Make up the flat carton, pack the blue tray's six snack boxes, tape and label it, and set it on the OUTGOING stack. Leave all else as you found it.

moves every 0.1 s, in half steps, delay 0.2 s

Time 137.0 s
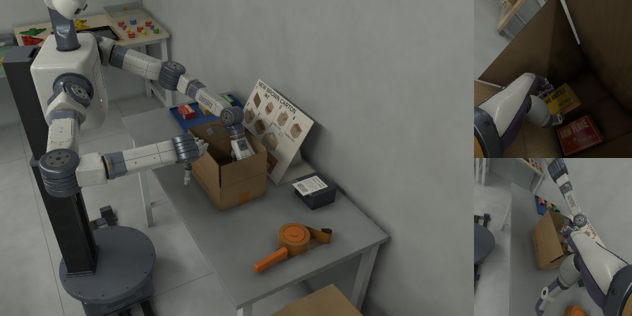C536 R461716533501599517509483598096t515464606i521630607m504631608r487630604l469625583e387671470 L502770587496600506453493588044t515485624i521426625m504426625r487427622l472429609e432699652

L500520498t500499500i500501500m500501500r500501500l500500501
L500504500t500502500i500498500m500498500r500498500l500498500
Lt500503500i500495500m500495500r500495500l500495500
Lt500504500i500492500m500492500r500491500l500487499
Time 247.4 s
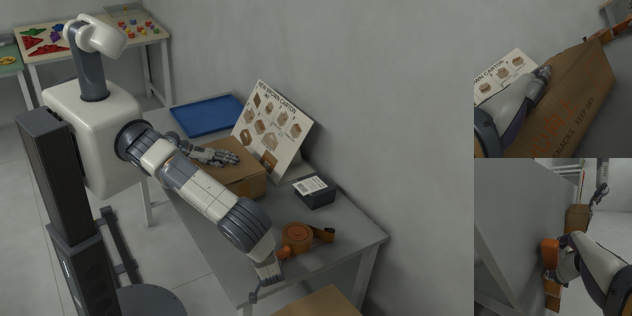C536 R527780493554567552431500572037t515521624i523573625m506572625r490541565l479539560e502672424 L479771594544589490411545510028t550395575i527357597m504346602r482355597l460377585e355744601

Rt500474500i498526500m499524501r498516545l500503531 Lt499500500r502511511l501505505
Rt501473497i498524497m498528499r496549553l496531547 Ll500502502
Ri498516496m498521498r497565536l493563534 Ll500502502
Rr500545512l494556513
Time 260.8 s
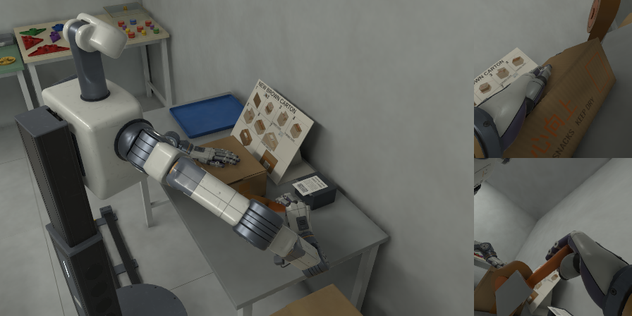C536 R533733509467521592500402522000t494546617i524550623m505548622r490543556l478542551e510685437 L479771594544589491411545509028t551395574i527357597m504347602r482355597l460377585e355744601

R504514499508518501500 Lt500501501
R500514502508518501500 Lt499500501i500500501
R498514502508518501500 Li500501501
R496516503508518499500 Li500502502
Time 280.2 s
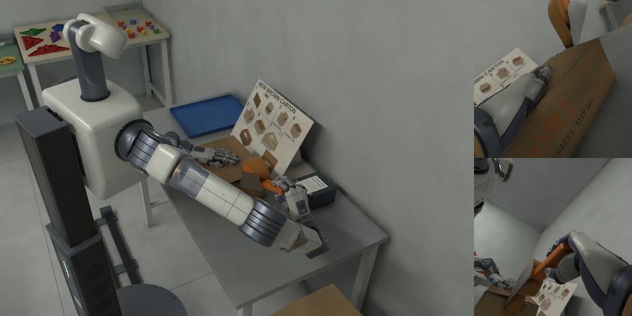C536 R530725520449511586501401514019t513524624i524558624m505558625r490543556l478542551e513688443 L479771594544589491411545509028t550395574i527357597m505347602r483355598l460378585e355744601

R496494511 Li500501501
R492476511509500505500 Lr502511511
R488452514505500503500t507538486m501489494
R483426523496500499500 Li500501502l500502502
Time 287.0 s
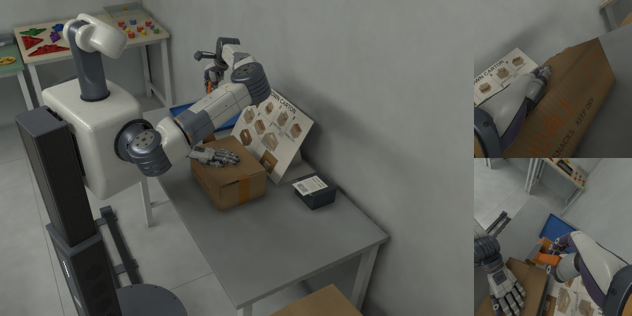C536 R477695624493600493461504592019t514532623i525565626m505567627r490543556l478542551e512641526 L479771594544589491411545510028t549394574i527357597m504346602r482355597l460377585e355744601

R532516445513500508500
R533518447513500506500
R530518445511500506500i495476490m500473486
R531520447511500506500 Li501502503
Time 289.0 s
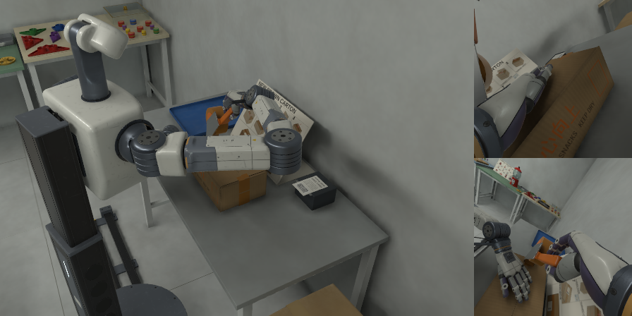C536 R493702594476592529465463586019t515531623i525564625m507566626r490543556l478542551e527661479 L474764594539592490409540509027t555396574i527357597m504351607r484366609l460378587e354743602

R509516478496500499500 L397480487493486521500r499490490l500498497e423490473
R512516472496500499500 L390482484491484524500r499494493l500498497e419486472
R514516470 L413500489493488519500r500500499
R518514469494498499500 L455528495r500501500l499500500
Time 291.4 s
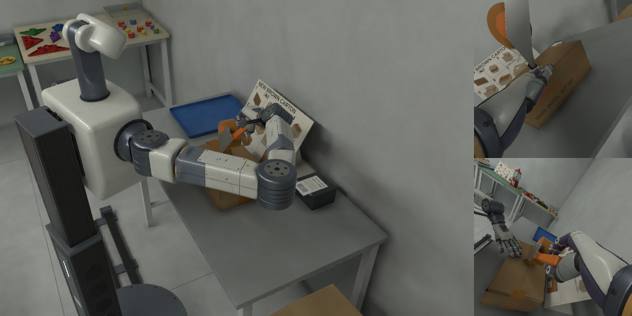C536 R506703567477592533466461585019t515531623i525564625m507566626r490543556l478542551e521667452 L450768591531595490405531498030t555396574i527357597m504345599r483353595l460377584e332739594

R535512438 Lm501512512r495509509l501503504
R537512438 Lm501512513r495510510
R537512438 Li500503503m501512513r495510511l501505506
R537508438489498496500 Lr495510510l501504505
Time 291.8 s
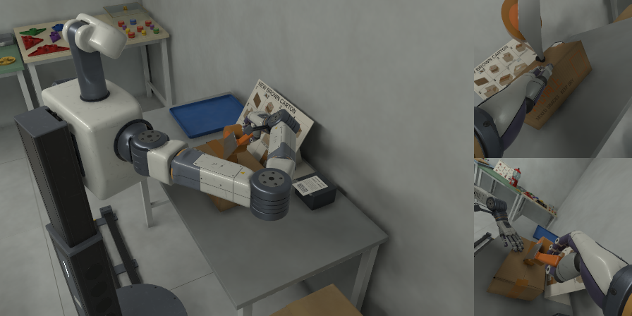C536 R511703556477591533467460586019t515531623i525564625m507566626r490543556l478542551e516667442 L451768591531594490405531497029t555396574i527358597m504345600r483354595l460377585e331739594

R539506436487498494500 Li500502502r495511511
R529500453483498492500
R515490482480500491500 Li500501502l501503503
R495476521476500487500
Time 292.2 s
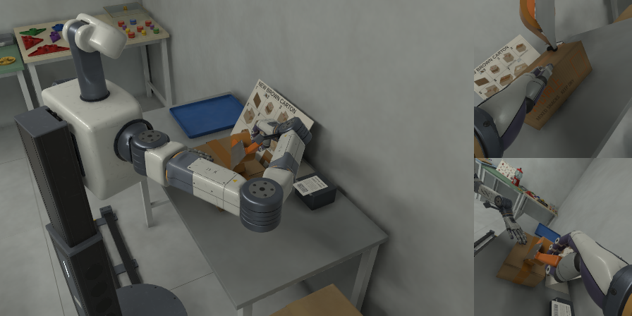C536 R518701543479593530465464587019t515531623i525564625m507565626r490543556l478542551e511667434 L451768591532594490405532497029t555396574i527358598m504346601r482354596l460378586e331739594

R474464558471500484500 Lr495511511
R463450580473498484500e549466584 Li500501501
R462438582480498487500
R466426574486500490500 Lr495512511
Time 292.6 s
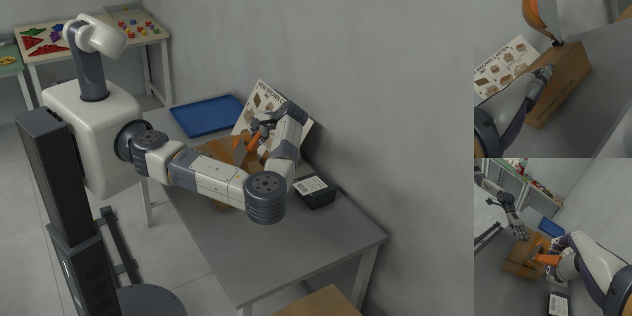C536 R514694552486598517463479590017t515530624i524562625m507562626r490543556l478542551e517663444 L451768591532594490405532497029t555396574i527358598m504346601r483354596l460378586e331739594

R466422570493500491500t505535484i497481492m498480489 Li499500500m501512511l501502502
R473438552497498494500
R486466530 Lm501513512r495512511
R499492508500500500500t503537484m504480488 Li500500499r495512512
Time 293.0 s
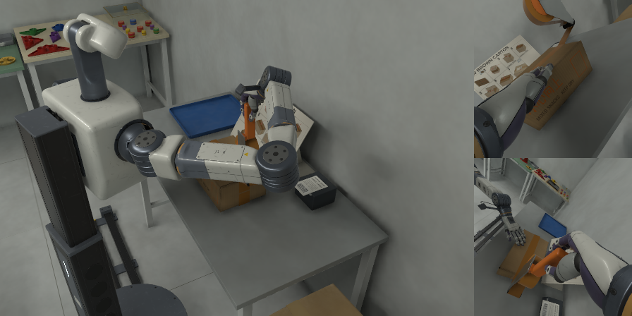C536 R507680565493599510461488591015t517529624i524560625m500558624r490543556l478542551e523654460 L451768591532594490405532497029t555396574i526358598m504346601r482355596l460378586e331739594

Rt501538483
Rt500538483i496481492m503483489 Li500499499l501502502
Rm499486492 Lr495513512
Lm501514513
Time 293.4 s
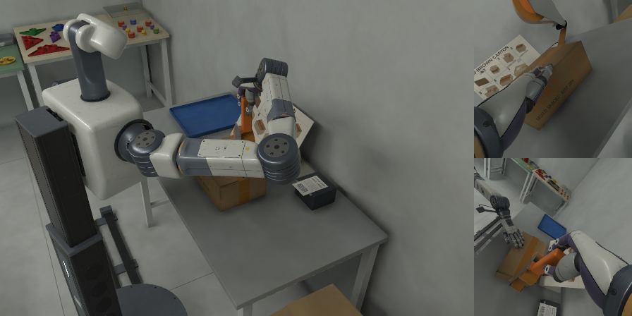C536 R507679565493599510461488591016t519528624i524559625m506557624r490543556l478542551e523654461 L451768591532594490405532497029t555396574i527357597m504346601r482354597l460378586e331739594

R503500506t499538483i498482493m500485492
Lm501514513l501501502
Ri499483493m498485493 Lm501514513r495513512
Rt500537483m499484491 Lm501514514
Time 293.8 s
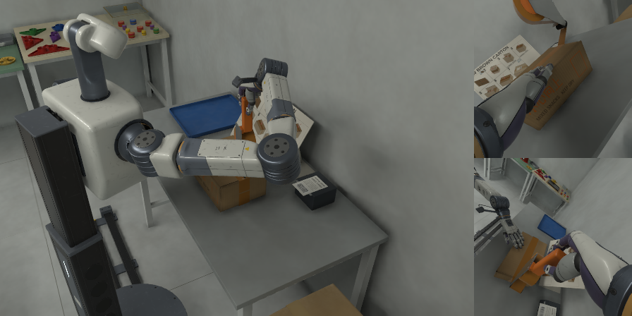C536 R507679566493599510461488591016t516529624i522560625m506559624r490543556l478542551e523654461 L451768591532594490405532497029t555396574i527356597m504347601r483355597l460378586e331739594

R503500504
Ri498482492m500482489 Lr495514513l501501501
R501498504502498502500 L494524501
R496490513507486505500 L494492501
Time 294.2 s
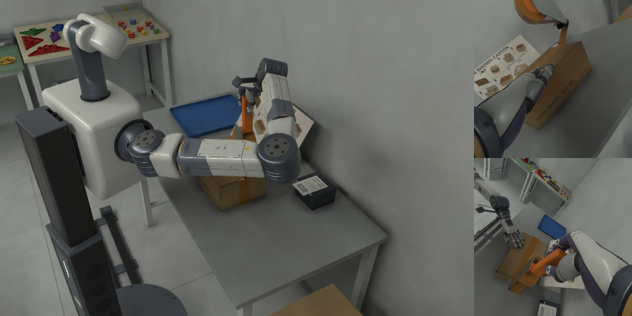C536 R507679566493599510461488591016t514529624i523560625m505560625r490543556l478542551e523654461 L451768591532594490405532497030t555396574i527356597m504346602r482355597l461378586e331739594

R491480520513474508500 L494460501l500501500
R487474524520470511500 L496458503r496511510l499499499
R487472520524470511500 L499470504m501509507r498506505
R490474514527474508500m499482490 L501480506m500495495r503492493l499499499
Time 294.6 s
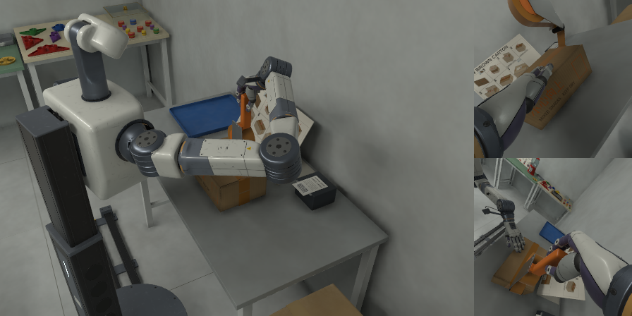C536 R505676569486598517449479583016t514529624i524559625m506560625r490543556l478542551e524656464 L450762591526596489403526497023t555396574i527356597m505359614r478367609l461378586e334739597

R497476507529476508500 L501482508m499490491r505488489
R506480499533480505500 L501486510m499489490r504489490
R513482492537482503500m502480489 L502486512m499491491r502495494
R520488483536488499500 L502488512
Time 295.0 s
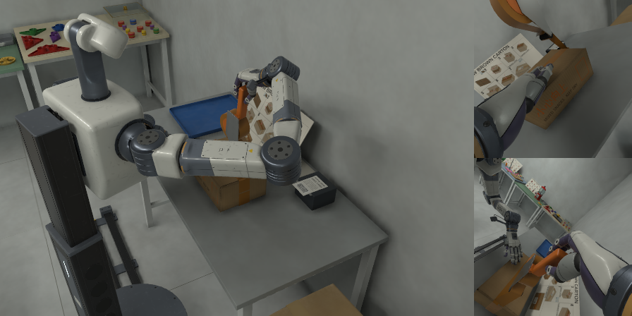C536 R504671572477592533437461567016t513529624i523560625m503560625r490543556l478542551e525661465 L450758593524596488403524497027t555396574i527356597m505352607r482357600l460377585e336739600

R526492474538492496500 L502488512
R535498462539494492500 L502488512
R542504455539496490500 L502488512
R545512451536500487500 L500488512
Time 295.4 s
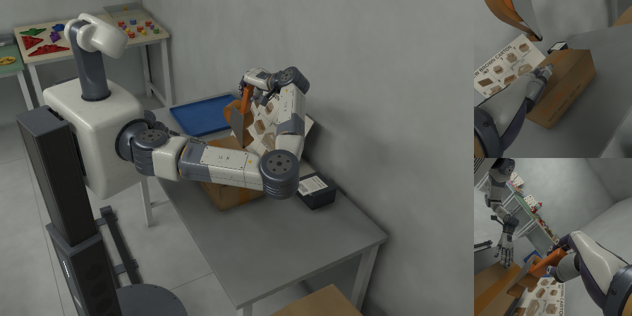C536 R509669568477581554431448550016t513529624i523560625m502560625r490543556l478542551e523667456 L450755596524596488403524497029t555396574i527356597m504346602r482356597l460377585e337738602

R548516444536502485500 L500488514
R551524438536506483500 L502486514
R555530431536508483500 L502486512
R554540425534510481500t501537483i497481491m503480489 L502488512
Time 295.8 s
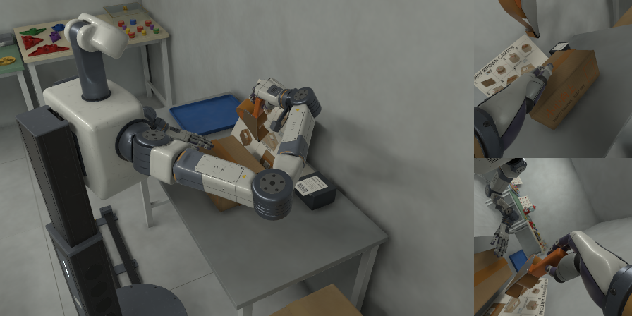C536 R520672557486567573426445537016t514529624i523560625m502559625r490543556l478542551e516670443 L451752599524596488403524496029t555396574i527356597m504346602r482356597l460377585e338737605

R553546421533514479500 L500488512
R549554420529516478500 L500488512
R546562416527518476500m500483491r500500499 L500486512
R538568418523520476500 L502486512
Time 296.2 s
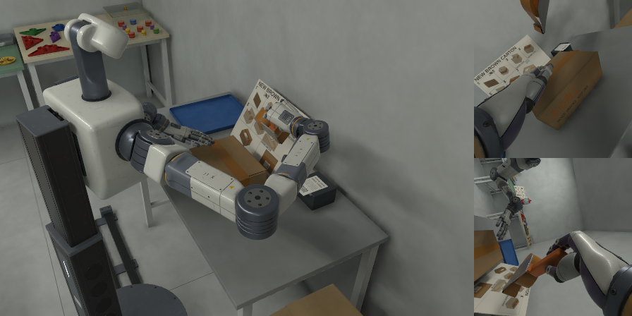C536 R531681542502551586421448533016t515529624i524559625m506560625r490543556l478542551e506668428 L451750601524596488403524496029t555396574i527356597m504346602r482356597l460377585e338736607

R533572420519520479500 L502486512
R525578422513522480500m498484492e461478465 L502488512
R515582425509524480500 L502488512
R506584428505524481500 L500486512
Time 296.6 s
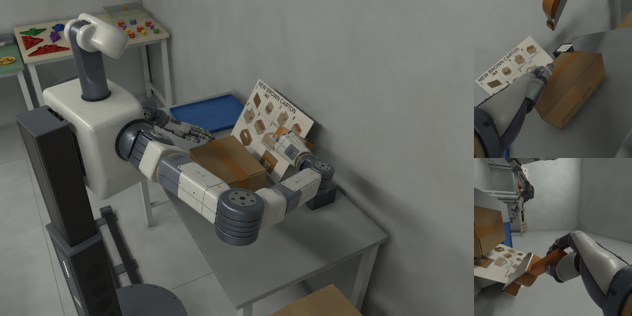C536 R540698523525538589420457541016t515529624i525559625m508560625r490543556l478542551e496661419 L452747604524596488403524496029t555396574i527356597m504346602r482356597l460377585e339735610

R498588432499524482500 L500486512
R490592435493524481500 L500486512
R485592442487524482500 L502486512
R480594448481524483500 L502486512
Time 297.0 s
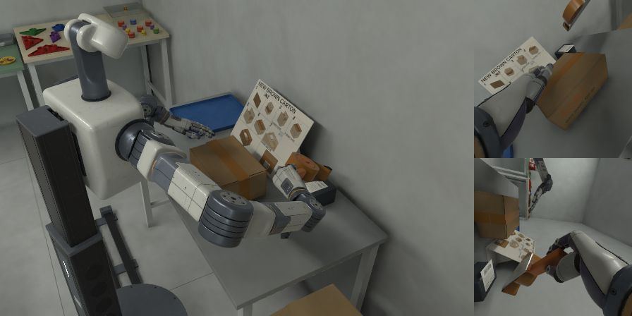C536 R540714511542536583423466554016t516529624i525559625m508560625r489543556l478542551e490657415 L452744606524596488403524496029t555396574i527356597m504346602r482356597l460377585e340734612

R477590457477522483500 L502486512e509500505
R479580469473518484500 L500486512
R483574480473514484500e495506497 L499488510
R490574489482508488500e511524504 L499492508
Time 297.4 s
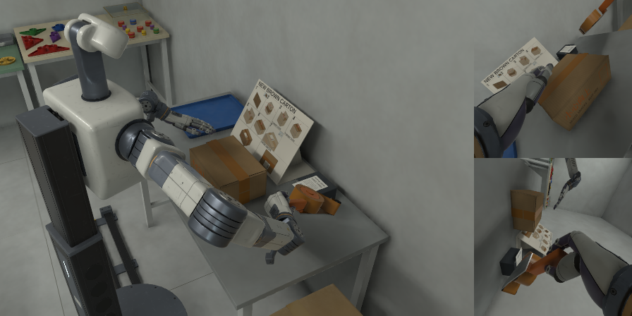C536 R537736500560545566431488571016t516529624i525560625m508561625r489543556l478542551e487655413 L452741609524596488403524496029t555396574i527356597m504346602r482356597l460377585e342734614

R493576495
R486572490498500498500 L502500500
R475570481498498500500
R468566476492498503500
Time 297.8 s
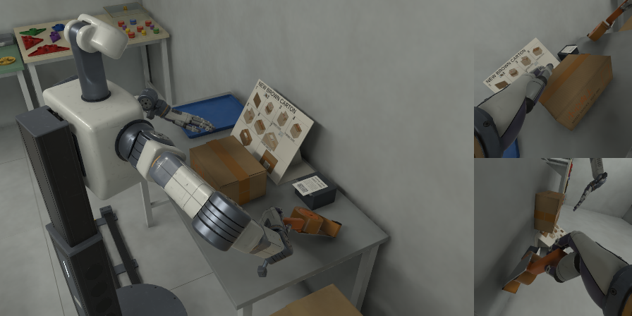C536 R535750499563547562432495573016t515529624i525559624m508561626r489543555l478542551e491661415 L452740609524596488403524496029t555396574i527356597m504346602r482356597l460377585e342734615

R470568476487498508500
R473570480485498510500t509536484i496484493m496480490
R477574483484498513500
R482568488484498513500t512535484m497480490
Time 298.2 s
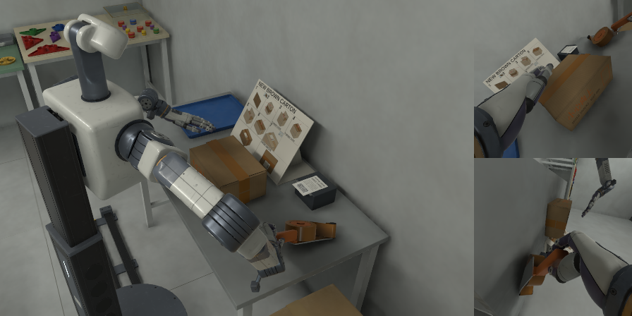C536 R529764494560554559431497573015t507531623i523558624m508563626r490543556l478542551e495664418 L452740609524596488403524496029t555396574i527356597m504346602r482356597l460377585e343734614

R489562492485500510500i498483492m499479489
R491554493487500508500
R493544497489500508500t507528489i499486494m502483492
R495528497t501510497i499495498m504494498
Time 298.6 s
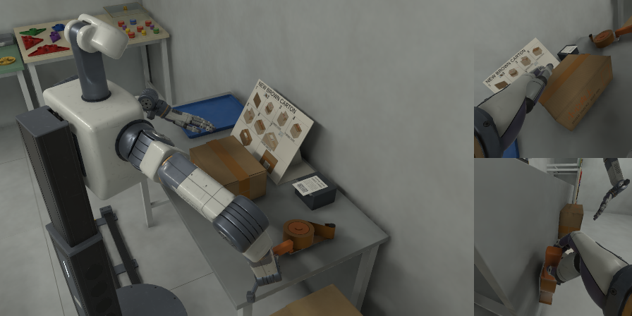C536 R526777492556564553431499573016t511529624i522560625m500560624r490543556l478542551e500670423 L452740609524596488403524496029t555396574i527356597m504346602r482356597l460377585e343734614

Rt497500499i500501500m502503501
Rt497498499i499503500m500505501
Rt498497500i500504500m500507501
Rt502492501i501510500m501511501r500498504l500498504
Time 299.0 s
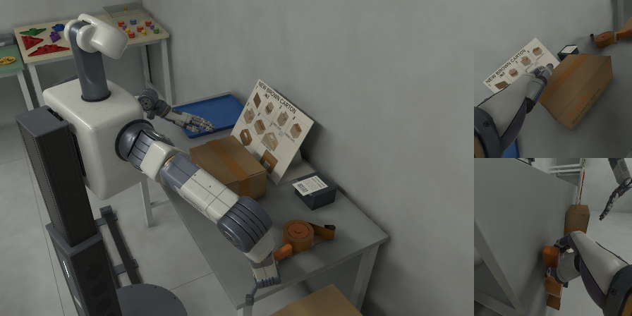C536 R525781491554566551431500573022t510526623i522563625m503563625r490543556l478542551e502671424 L452740609524596488403524496029t555396574i527356597m504346602r482356597l460377585e343734614

Rt504493501m502508500r500499503l500499503
R500498502t504497500m502505500r500498507l501498506
Rt503500500i501502500r500499504l501500503
Rt501501500i501500500r500500504l500500503
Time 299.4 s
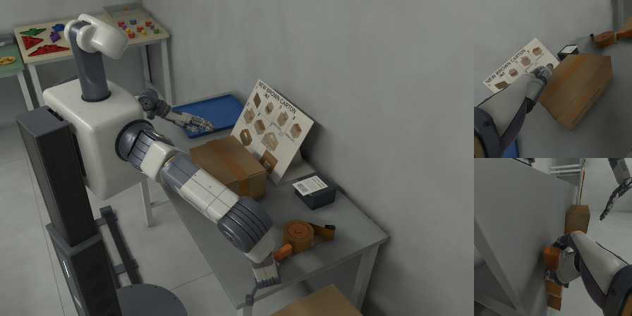C536 R525781491554566551431500573037t513520624i523572625m505572625r490542560l478540555e502671424 L452740609524596488403524496029t555396574i527356597m504346602r482356597l460377585e343734614

Rr500500502l500500502
Rr500500502
Rr500500502
Rr500500502l501500501
Rr500499501
hold
Rl500499501
hold
R499498496
R497498496
hold
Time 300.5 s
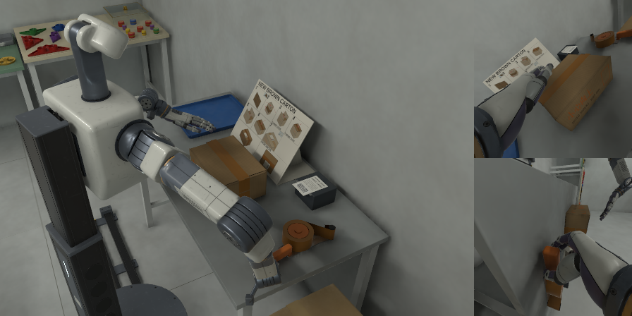C536 R525780491554566552431500573037t515521624i524572625m506572625r490540566l479539560e502671424 L452740609524596488403524496029t555396574i527356597m504346602r482356597l460377585e343734614

hold
hold
Lt505503502i500502503m500501501
Lt520522513i498511511m500508507r501502503
Lt521551532i496519518m500523517r502510510l502503504
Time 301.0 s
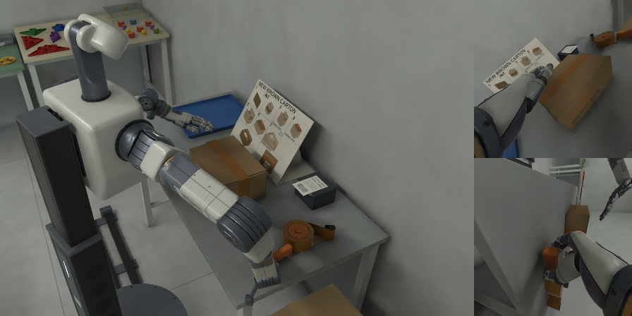C536 R525780491554566551431500573037t515521624i524572625m506572625r490540566l479539560e501671424 L452740609524596488403524496030t556396574i527357597m504347602r482356597l460377585e343734614

Lt496578544i496527521m500533519r504523519l506508510
Lt452590538i497526516m500536515r504529519l510516515
Lt445567520i498520510m500524507r503520512l509512511
Lt457539503i499509504m500513503r502516506l505506505
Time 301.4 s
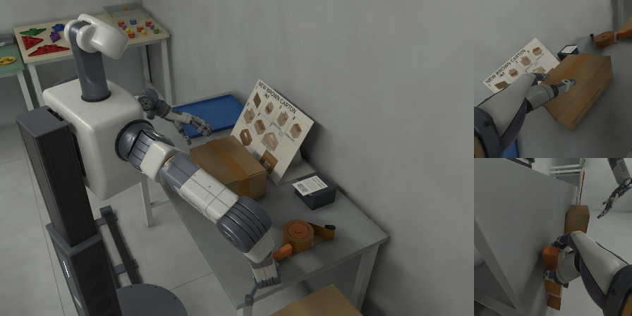C536 R525780491554566552431500573037t515521624i524572625m506572625r490540566l479539560e501671424 L452740609524596488403524497075t560473621i522385620m504381623r486377615l466386595e343734614

Lt482517497l502505503
Rt500499500i500502500m501502500 Lt491503499i500501500m500503500r500507502l501503502
R500478498t500493500i500507500m501507500 L518496499504490483500t496488501i500512501m500512500r500514501l502511506
R500446498 L546488499508472460500t498485501i500514501
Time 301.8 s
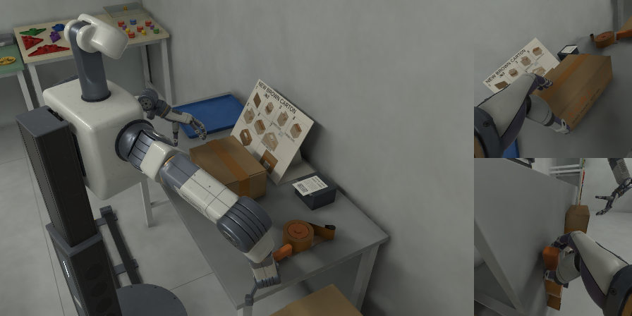C536 R525780491554566552431500573038t514520624i524573625m506573625r490540566l479539560e501671424 L453740609525596488403525496096t516510624i521397625m504395625r487394622l471396602e343734614

R500422498 L562476497514462441500i500512500m500512500r500511500
R500414500 L562466495518460433500t500492499i500510500m500512500r500511500l500508503
R509422509495502491500e453456467 L554458494526468431500t500490500i500511500m500512500r500511500l500509503
R526434523484506474500e455468470 L544450496532474433500t500487500i500511500m500512500r500511500l500509502
